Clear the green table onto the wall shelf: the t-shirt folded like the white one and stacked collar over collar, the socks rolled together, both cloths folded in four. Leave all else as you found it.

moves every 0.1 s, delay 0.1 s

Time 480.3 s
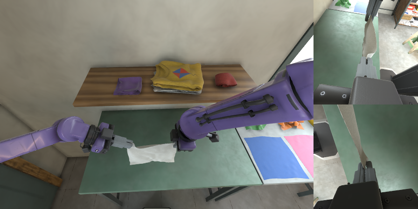C548 R522630311487598517497483598005e559509263 L477626308584555503501503400002e371575253 E500548

hold
L500500500
hold
hold
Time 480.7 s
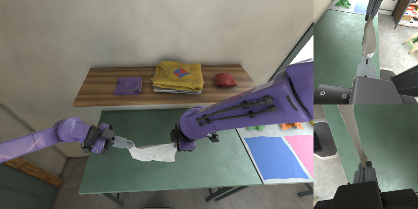C548 R522630311487598517497483598005e559508262 L477627308584554503501503400002e371575253 E500548

hold
hold
hold
hold
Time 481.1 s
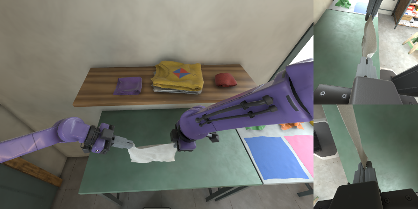C548 R522630311487598517497483598005e559508262 L477627308584554503501503400002e371575253 E500548

hold
hold
hold
hold
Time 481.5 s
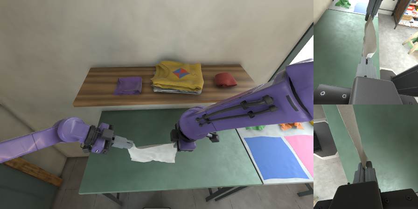C548 R522630311487598517497483598005e559508262 L477627308584554503501503400002e371575253 E500548

hold
hold
hold
hold
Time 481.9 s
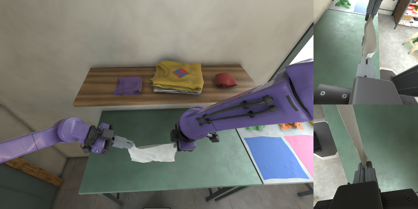C548 R522630311487598517497483598005e559508262 L477627308584554503501503400002e371575253 E500548

hold
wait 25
Re509502505
Re519503510
Re527506514
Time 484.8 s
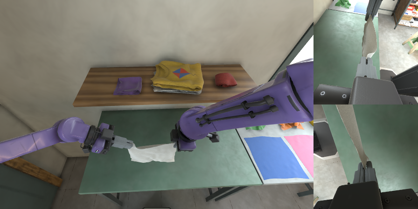C548 R522630311487598517497483598005e561509263 L477627308584554503501503400002e371575253 E500548

Re531508516
Re534511518
R500500500e537514519
R500500500500500500500e541518521
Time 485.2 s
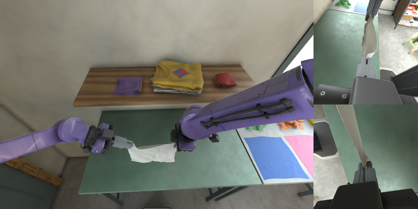C548 R522630311487598517497483598005e571512268 L477627308584554503501503400002e371575253 E500548

Re544523522
R501502499e536521519 L500502498
R501506496e520514513 L501506495
R501512493e502507509 L500512492499499500500
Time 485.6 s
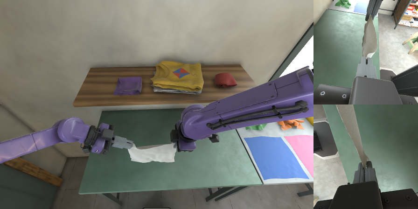C549 R522631310487598516497483599005e582518274 L477627308584554503501503400002e371575252 E500548

R500519490e488502508 L500518490498498500500
R499524492 L499523491497498500500
R499526496501499500500 L499527495496498500500
R500527501 L500528500496497500500
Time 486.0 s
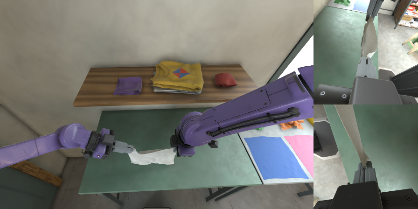C548 R522638308488598517497483598005e578518278 L478634305584554503503500400002e371576253 E500548

R501528505502499500500 L500528505495497500500
R500527509502500500500 L500527508495496500500
R500525512503500500500 L499526511495497500500
R499524515503500500500e465508510 L499525513495497500500
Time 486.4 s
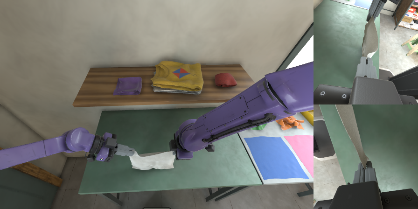C548 R522646310487597519496481598005e567520281 L477642307584554503507495400002e372578257 E500548

R500523518504500500500e465509509 L499523516496497500500
R500522519e473513512 L500522518496497501500
R500521520503500500500e486517516 L500522519496497501500
R500521520503500500500e499521520 L500522519
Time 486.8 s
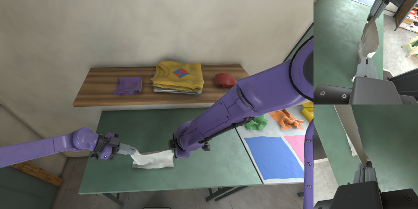C548 R522652315488597522496478597005e559522283 L477648312584555503509491401002e374579262 E500548

R500520521504500500500 L500521519498498500500
R500520522504500501500 L500521519
R500520522504500501500 L499520520
R499520522504500500500 L499520520
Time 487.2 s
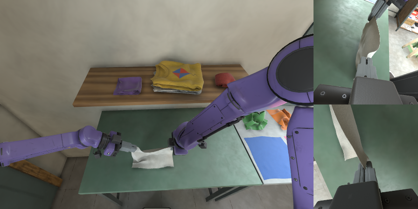C548 R522660322487596525496474597005e560531291 L477656318584555503511488401002e378583268 E500548

R499519522504500500500 L499520521
R499519522504500500500 L500520521
R500519522504500500500 L500520521
R500518522504500500500 L500519522
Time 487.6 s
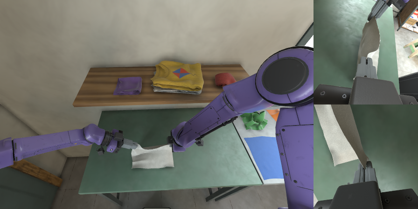C548 R522666329487595529496470595005e562538296 L477662325584554502511488401002e381586273 E500548

R500518522504500500500 L499519522
R500516521 L499516521
R500513518503500500500 L500514517
R499509513 L500510512
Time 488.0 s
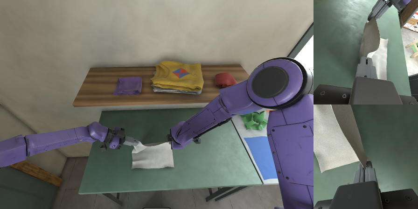C549 R522671335487594532496467594005e562543299 L477667331584555503511488401002e384589277 E500548

hold
L500502503
hold
hold
